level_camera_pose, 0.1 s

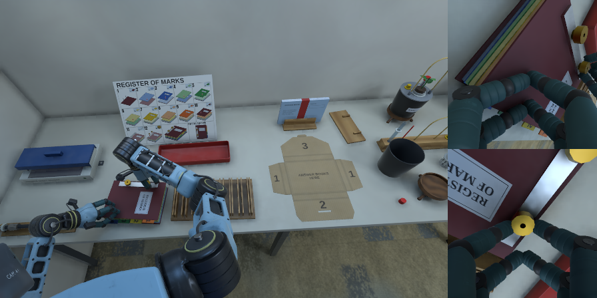R -315 842 460, 7 100 4, -50 0 86, 16, tips 18 -15 130, 19 17 130, -19 6 127, -19 -5 127. L -447 857 342, 48 73 49, 52 -68 51, 0, tips 19 11 131, 19 0 123, -19 -2 122, -19 9 132. Base. Camera 909, -3 81 58, 100 3 0
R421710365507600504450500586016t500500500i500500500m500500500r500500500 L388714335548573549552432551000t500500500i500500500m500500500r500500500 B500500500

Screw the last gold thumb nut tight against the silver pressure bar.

R421711365507600504449500586019t500497500i500503500m500502500r500497500 L389716336549573549551431551003t500498500i500491505m500491504r500498499
